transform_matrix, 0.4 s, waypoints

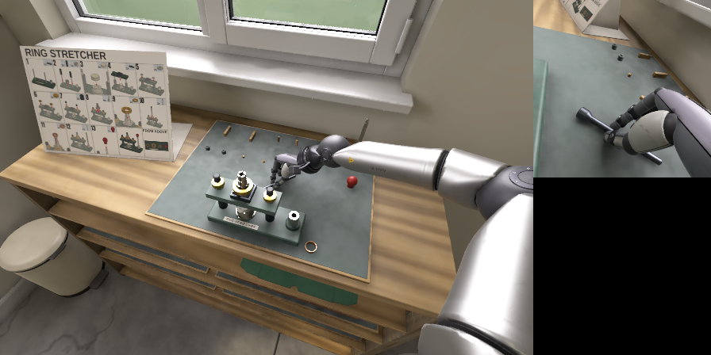R 550 -130 824, -12 42 -90, 96 28 0, 0, tips 14 29 105, 14 45 106, 6 37 57, -9 34 50. Base. Head -12 49. Camera 127 -18 1338, 65 -14 -75, -21 -98 0
matrix: -0.252 0.960 -0.121 0.550 0.864 0.279 0.418 -0.130 0.435 0.001 -0.900 0.824; gripper: 0.000; thumb: 0.014 0.029 0.105; index: 0.014 0.045 0.106; middle: 0.006 0.037 0.057; ring: -0.009 0.034 0.050
base: 0.000 0.000 0.000
head: -0.211 0.847

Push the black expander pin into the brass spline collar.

matrix: -0.213 0.971 -0.104 0.552 0.874 0.237 0.425 -0.146 0.437 0.000 -0.899 0.826; thumb: 0.013 0.038 0.102; index: 0.016 0.038 0.103; middle: 0.006 0.037 0.056; ring: -0.008 0.035 0.050
base: 0.000 -0.001 0.000
